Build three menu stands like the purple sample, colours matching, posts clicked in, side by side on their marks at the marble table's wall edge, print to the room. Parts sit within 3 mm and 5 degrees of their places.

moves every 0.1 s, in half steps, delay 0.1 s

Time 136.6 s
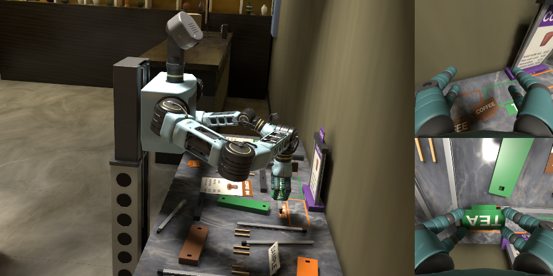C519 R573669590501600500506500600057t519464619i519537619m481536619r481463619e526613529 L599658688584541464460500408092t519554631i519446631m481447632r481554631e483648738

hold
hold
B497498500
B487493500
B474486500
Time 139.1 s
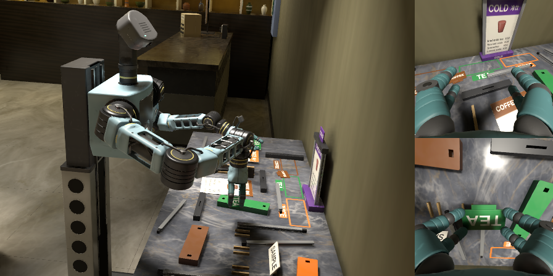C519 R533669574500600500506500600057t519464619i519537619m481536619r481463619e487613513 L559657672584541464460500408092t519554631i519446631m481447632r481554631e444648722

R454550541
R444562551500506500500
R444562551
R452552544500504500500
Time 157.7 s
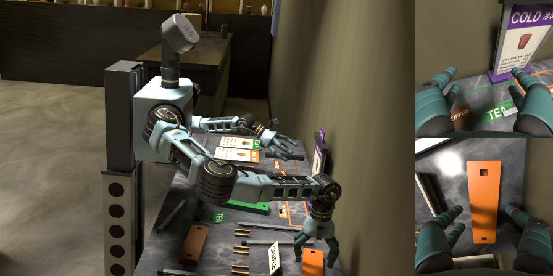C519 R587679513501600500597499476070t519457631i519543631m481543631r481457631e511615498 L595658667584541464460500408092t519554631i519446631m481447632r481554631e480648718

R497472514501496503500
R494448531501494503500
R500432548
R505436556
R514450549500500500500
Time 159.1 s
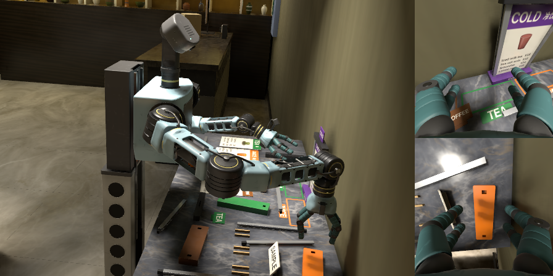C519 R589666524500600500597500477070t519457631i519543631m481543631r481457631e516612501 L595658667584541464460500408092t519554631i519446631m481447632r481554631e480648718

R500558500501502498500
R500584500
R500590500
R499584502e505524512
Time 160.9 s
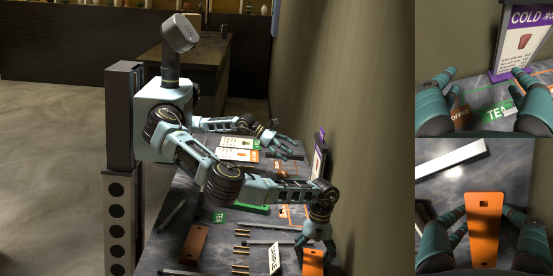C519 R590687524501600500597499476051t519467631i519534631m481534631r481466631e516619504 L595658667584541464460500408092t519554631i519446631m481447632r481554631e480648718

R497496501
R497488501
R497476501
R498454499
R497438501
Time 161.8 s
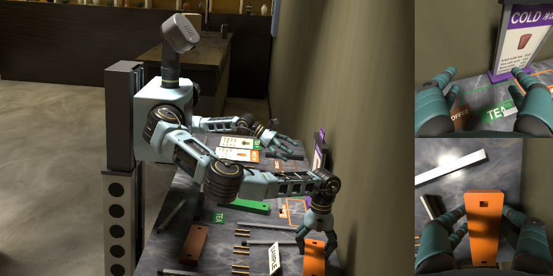C519 R589678524501600501597500476051t519467631i519534631m481534631r481466631e516616502 L595657667584541464460500408092t519554631i519446631m481447632r481554631e480648718

hold
hold
R494490510499486502500
R488486521499468502500
R478480538499446502500
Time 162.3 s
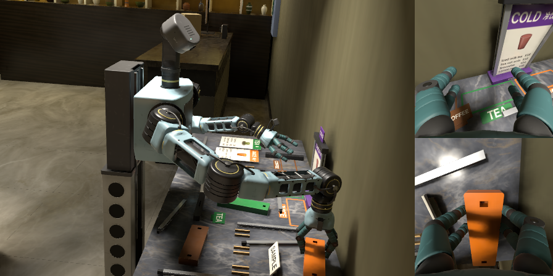C519 R589678524500600501598500479051t519467631i519534631m481534631r481466631e516615502 L596657667584541464460500408092t519554631i519446631m481447632r481554631e480648718

R469478556499432502500
R460480571501422503500
R456482583501418503500
R454484589501416503500e508496507
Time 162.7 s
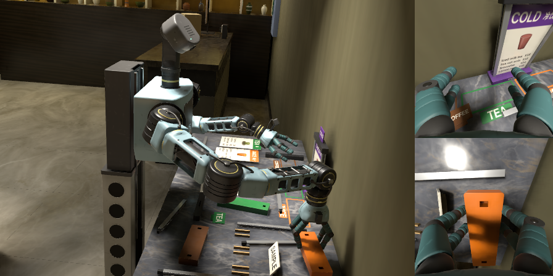C519 R585676533499600502599501515051t519467630i519534631m481534631r481466631e515615501 L596658667584541464460500408092t519554631i519446631m481447632r481554631e480648718

R456486595502416501500e514498512
R457486597502416501500e520498518
R461490598502416501500e522500522
R465490595501418498500e526502526
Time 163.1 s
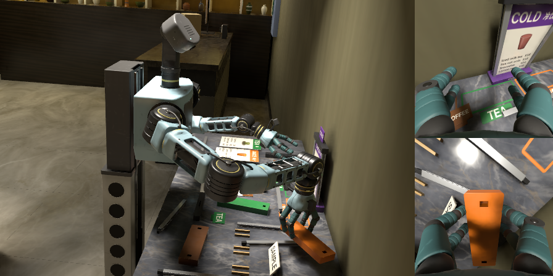C519 R578674547497600502582501557051t519467630i519534631m481534631r481466631e517615503 L596658667584541464460500408092t519554631i519446631m481447632r481554631e480648718

R471492592501418498500e529502530
R473494588501418498500e530502533
R480494585501416498500e531502536
R482496581502416497500e531500538
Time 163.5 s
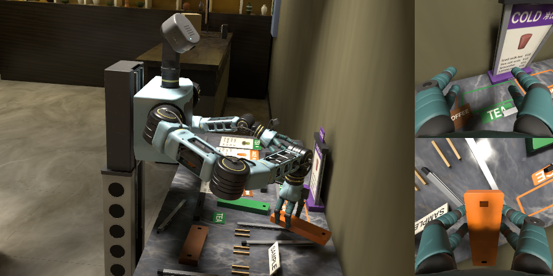C519 R574674562496600502549500587051t519467630i519534631m481534631r481466631e522616508 L596658667584541464460500408092t519554631i519446631m481447632r481554631e480648718

R486496577502416497500e530502540
R491496573502418497500e531500543
R495498566502418497500e529500542
R498498561502418497500e526498540
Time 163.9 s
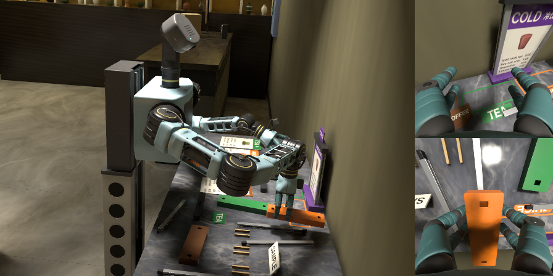C519 R573674574496600501506499600051t519467630i519534631m481534631r481466631e527616515 L596658668584541464460500408092t519554631i519446631m481447632r481554631e480648718

R500500557502416497500e524498539
R500500553503416495500e522496538
R502500549501416494500e521496537
R502500545501416494500e518494533
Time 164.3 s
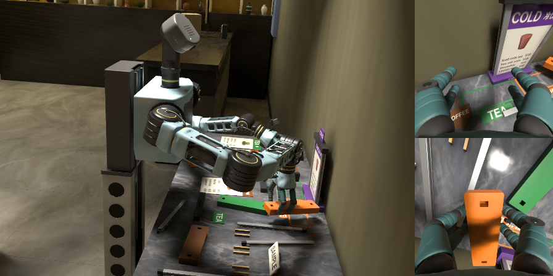C519 R573675583496600501461498592051t519467630i519534631m481534631r481466631e530616521 L596658668584541464460500408092t519554631i519446631m481447632r481554631e480648718

R504500541501416494500e516496532
R503502536502418497500e514496528
R502502533502418497500e511496525
R502502529502418497500e509496521
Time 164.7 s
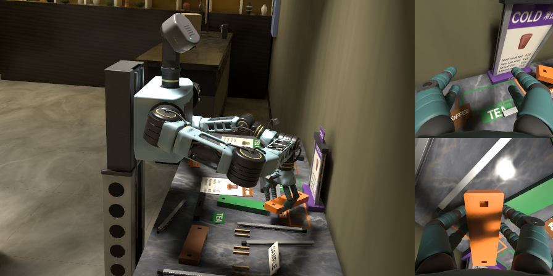C519 R574676589498600500425499566051t519467630i519534631m481534631r481466631e533615526 L596658668584541464460500408092t519554631i519446631m481447632r481554631e480648718

R500502525502418497500e508496518
R499500518502428497500e505496512
R499500513502440497500e504496509
R500498509502456497500
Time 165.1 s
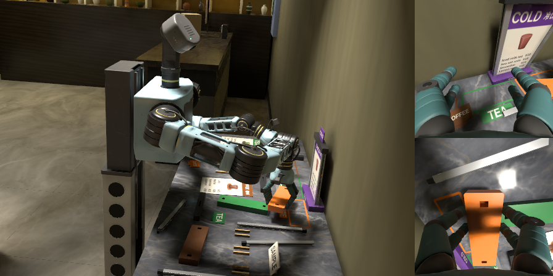C519 R574677593499600499404499529051t519467630i519534631m481534631r481466631e534615529 L596658668584541464460500408092t519554631i519446631m481447632r481554631e480648718

R499498506502470497500
hold
R497496501503492499500t500524494
R496496500504496500500
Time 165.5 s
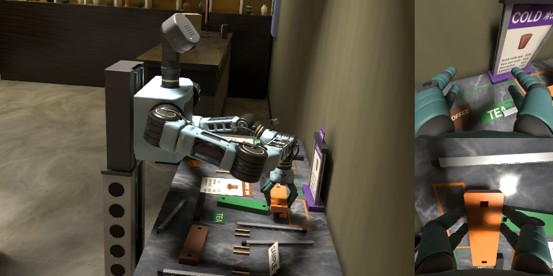C519 R574677594500600499401500513051t519467630i519534631m481534631r481466631e535614530 L596658668584541464460500408092t519554631i519446631m481447632r481554631e480648718

hold
hold
hold
hold
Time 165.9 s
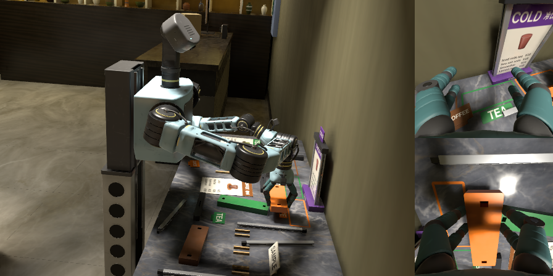C519 R574678595500600500401500511051t519467631i519534631m481534631r481466631e534615530 L596658668584541464460500408092t519554631i519446631m481447632r481554631e480648718

hold
hold
R497494496
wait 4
R516500495
R536506493
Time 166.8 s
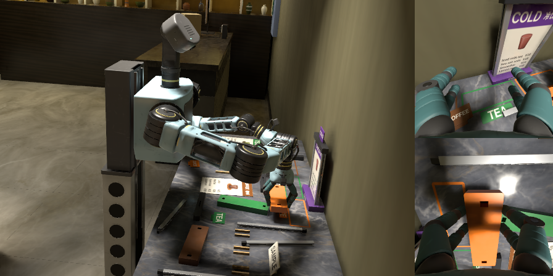C519 R574677594500600500401500511051t519467631i519534631m481534631r481466631e534614529 L596658668584541464460500408092t519554631i519446631m481447632r481554631e480648718

R552512490
R559514489504498497500
R560514488
R560514488
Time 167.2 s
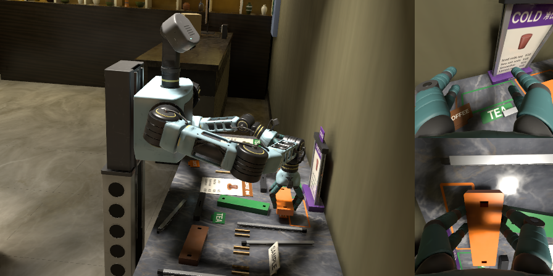C519 R582680593500600500401500511051t519467631i519534631m481534631r481466631e535615533 L596658668584541464460500408092t519554631i519446631m481447632r481554631e480648718

R560514488
R556516490
R541520493
R521522496
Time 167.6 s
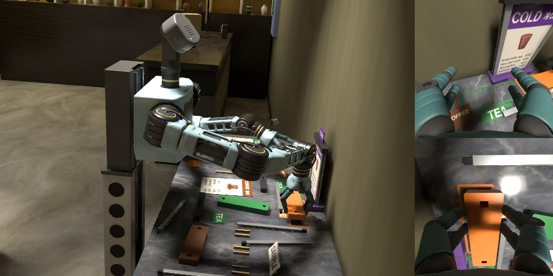C519 R592683591500600501401500510051t519467631i519534631m481534631r481466631e537616539 L596658668584541464460500408092t519554631i519446631m481447632r481554631e480648718

R506520497
R501514498
hold
hold
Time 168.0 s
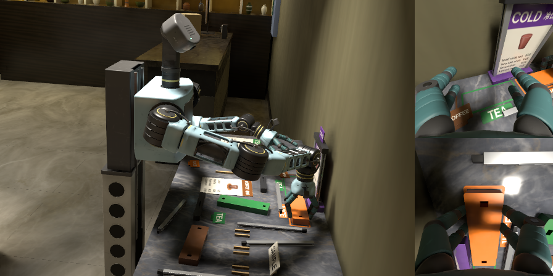C519 R594687591500600501401500511051t519467631i519534631m481534631r481466631e536618541 L596658668584541464460500408092t519554631i519446631m481447632r481554631e480648718

hold
L498498499
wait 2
R497500498500500500500t500512498i500478495m500479495r500521495
Rt500499500i500499500m500501500r500501500
Rt500498500i500502500m500502500r500498500
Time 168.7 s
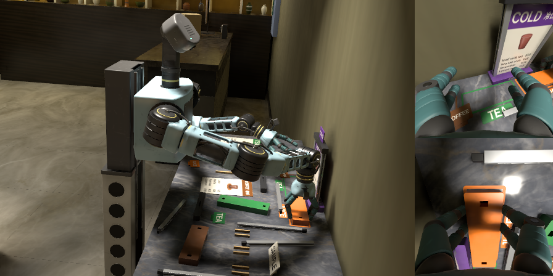C519 R594687591500600501401500511053t519465631i519534631m481534631r481465631e536618541 L596658668584541464460500408092t519554631i519446631m481447632r481554631e480648718

Rt500497500i500504500m500504500r500497500
Rt500493500i500509500m500508500r500492500
Rt500492500i500509500m500508500r500492500
R498498499t500494500i500505500m500505500r500494500
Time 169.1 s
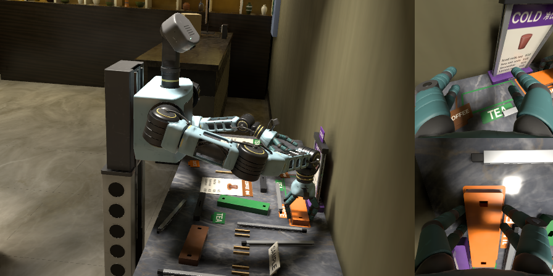C519 R594687591500600501401500511067t519459631i519542631m481541631r481459631e536618541 L596658668584541464460500408092t519554631i519446631m481447632r481554631e480648718

Rt500498500r500498500
R498494499
R498486499
R497474498
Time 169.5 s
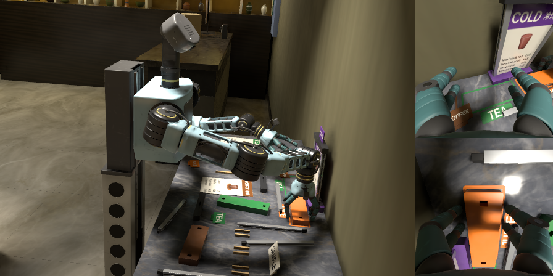C519 R594687591500600501401500511071t519456631i519543631m481543631r481456631e536618541 L596658668584541464460500408092t519554631i519446631m481447632r481554631e480648718

R497462496
R497454496
R499450497e506474494
R498458499e505476496
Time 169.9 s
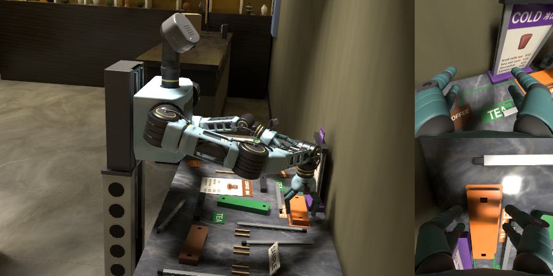C519 R594681591501600501401500511071t519456631i519543631m481543631r481456631e537615539 L596658668584541464460500408092t519554631i519446631m481447632r481554631e480648718

R498472499
hold
hold
hold
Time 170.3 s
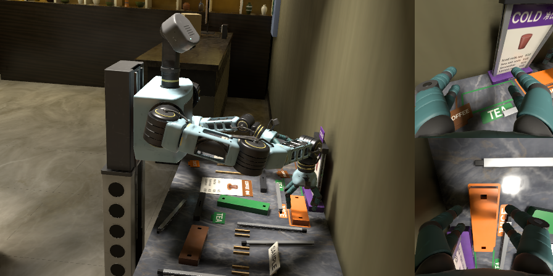C519 R594677591500600501401500511071t519456631i519543631m481543631r481456631e537613539 L596658668584541464460500408092t519554631i519446631m481447632r481554631e480648718

hold
B498501500
B491506500
B481513500
B470519500
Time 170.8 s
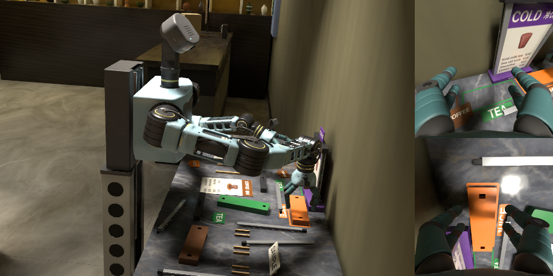C519 R591678593500600501401500511071t519456631i519543631m481543631r481456631e534613541 L593658670584541464460500408092t519554631i519446631m481447632r481554631e477648720

B461525501
B453530501
B448534501
B444536500
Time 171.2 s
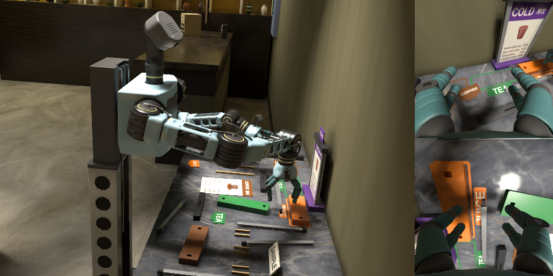C519 R574677607500600501401500510071t519456631i519543631m481543631r481456631e517613555 L575657684584541464460500408092t519554631i519446631m481447632r481554631e459648734

B442537500
B443537501
B445535501
B449533501
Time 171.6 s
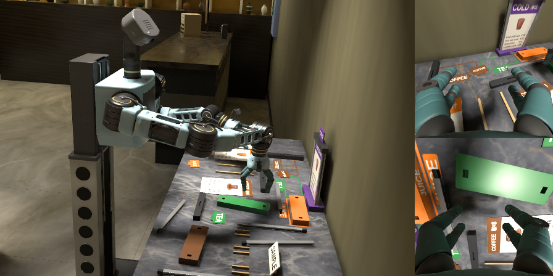C519 R552677626501600501401500510071t519456631i519543631m481543631r481456631e496613573 L553657702584540464461500408092t519554631i519446631m481447632r481554631e438648752

B455529500
B463524500
B472518500
B482512501
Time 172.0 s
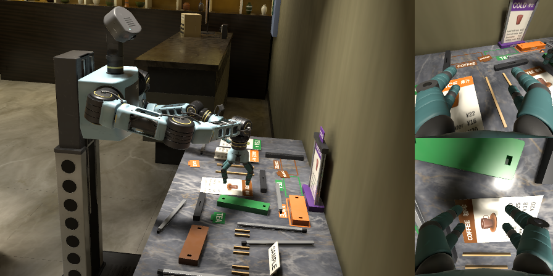C519 R537677638501600501401501510071t519456631i519543631m481543631r481456631e481613585 L538657715584540464461500408092t519554631i519446631m481447632r481554631e423648764

hold
hold
hold
hold
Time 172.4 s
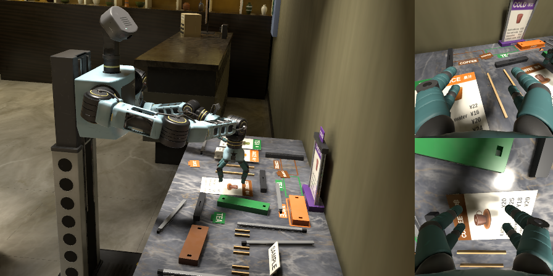C519 R536678639500600501401500510071t519456631i519543631m481543631r481456631e479613587 L537658716584541464461500408092t519554631i519446631m481447632r481554631e421648765

hold
hold
hold
hold
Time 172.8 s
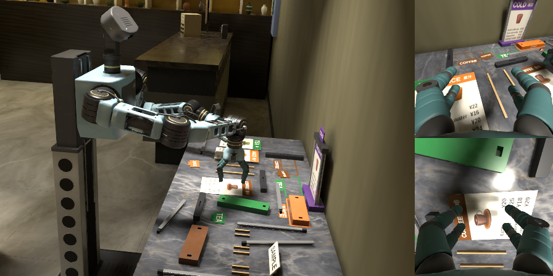C519 R535677639500600501401500510071t519456631i519543631m481543631r481456631e479613587 L537658716584540464461500408092t519554631i519446631m481447632r481554631e421648765

R498494487500516500500t500507500i500494500m500494500r500506500
R497488473500532500500t500513500i500488500m500488500r500512500
R499484449499554502500t500512500
R501484425501570503500t500512500i500488500m500488500r500512500
